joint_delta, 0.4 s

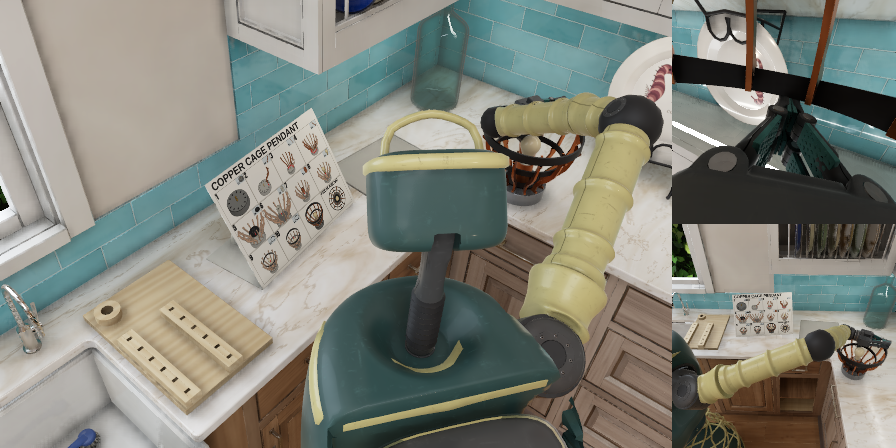R joints 124 43 22 79 -141 -85 -50, 882 -747 240, 24 -97 -5, 97 23 12, 0. Torso joints 671. Base. Camera -444 258 1143, 72 -19 -66, -24 -97 1

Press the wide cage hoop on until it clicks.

R494499500498504503503500 B500500500
